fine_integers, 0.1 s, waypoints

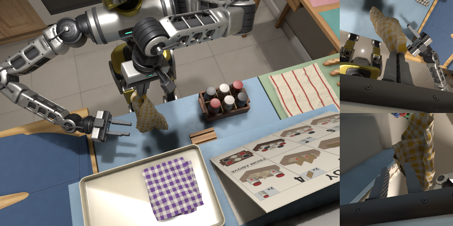R 403 -129 1071, 38 92 -6, -92 38 2, 29. L 387 -34 1288, 0 -25 -97, 18 -95 24, 3. Base. Camera 713 -22 1849, -38 7 -92, 28 96 -4
40266,-12868,107097,-9385,14311,9132,2899,38695,-3413,128801,28822,2564,-378,313,0,0,0

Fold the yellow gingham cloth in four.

39791,-12992,108240,-8974,15159,8056,2899,38734,-3381,128847,28836,2367,-360,0,-28,-2,1
